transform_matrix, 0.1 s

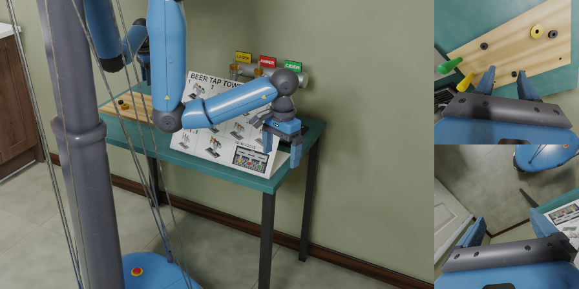R 290 -401 236, 1 -1 -100, 0 100 -1, 94. L 404 465 160, 2 -2 -100, 23 97 -1, 48. Base. Camera -616 -1202 969, 55 66 -50, 76 -64 -1
right matrix: -1.000 -0.001 0.015 0.290 -0.001 1.000 -0.011 -0.401 -0.015 -0.011 -1.000 0.236; gripper: 0.094
left matrix: -0.972 0.233 0.024 0.404 0.233 0.972 -0.015 0.465 -0.027 -0.009 -1.000 0.160; gripper: 0.048
base: 0.000 0.000 0.000

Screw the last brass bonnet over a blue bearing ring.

right matrix: -1.000 -0.001 0.014 0.290 -0.001 1.000 -0.012 -0.401 -0.014 -0.012 -1.000 0.236
left matrix: -1.000 -0.027 0.013 0.373 -0.027 1.000 -0.002 0.506 -0.013 -0.003 -1.000 0.128
